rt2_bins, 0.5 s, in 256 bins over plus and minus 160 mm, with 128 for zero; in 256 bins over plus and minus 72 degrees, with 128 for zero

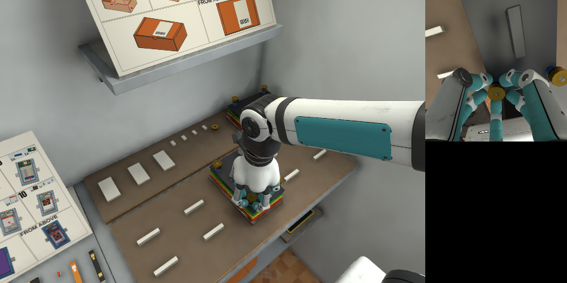R 409 26 109, 0 0 -100, -94 -35 0, 29, tips 0 -22 147, 20 -6 146, 13 19 147, -13 18 147, -21 -7 146. Base. Camera 186 309 648, 57 -42 -70, -60 -80 -1

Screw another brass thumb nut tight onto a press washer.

0 128 128 128 128 128 170 203 128 129 129 128 128 128 128 127 129 129 128 129 129 129 129 128 128 128
